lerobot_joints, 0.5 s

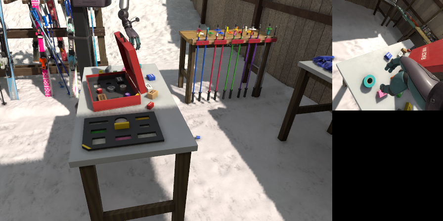R joints 32 70 -25 98 -29 -26 49, 403 -408 943, 0 0 -100, 63 -77 0, 45, tips 15 17 125, 24 76 125, 6 77 125, -10 40 66, -22 39 59. Torso joints 926. Base. Camera 610 -2138 1471, 2 85 -52, 100 0 3
{"j1.pos": 31.6, "j2.pos": 69.7, "j3.pos": -24.8, "j4.pos": 98.1, "j5.pos": -29.2, "j6.pos": -26.5, "j7.pos": 48.5, "grip.pos": 47, "thumb_x.pos": 15.2, "thumb_y.pos": 17.0, "thumb_z.pos": 124.7, "index_x.pos": 23.6, "index_y.pos": 76.5, "index_z.pos": 125.3, "middle_x.pos": 6.2, "middle_y.pos": 77.0, "middle_z.pos": 125.4, "ring_x.pos": -9.6, "ring_y.pos": 40.5, "ring_z.pos": 65.7, "little_x.pos": -21.7, "little_y.pos": 39.4, "little_z.pos": 59.1, "t1.pos": 925.7, "forward.pos": 0.0, "left.pos": 0.0, "turn_left.pos": 0.0}

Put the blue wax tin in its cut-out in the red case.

{"j1.pos": 31.8, "j2.pos": 69.6, "j3.pos": -24.8, "j4.pos": 98.2, "j5.pos": -29.3, "j6.pos": -26.7, "j7.pos": 48.5, "grip.pos": 46, "thumb_x.pos": 15.3, "thumb_y.pos": 17.1, "thumb_z.pos": 124.7, "index_x.pos": 23.6, "index_y.pos": 76.5, "index_z.pos": 125.2, "middle_x.pos": 6.2, "middle_y.pos": 76.5, "middle_z.pos": 125.3, "ring_x.pos": -9.7, "ring_y.pos": 40.6, "ring_z.pos": 65.7, "little_x.pos": -21.5, "little_y.pos": 39.4, "little_z.pos": 58.8, "t1.pos": 925.7, "forward.pos": 70.6, "left.pos": 24.5, "turn_left.pos": -0.8}
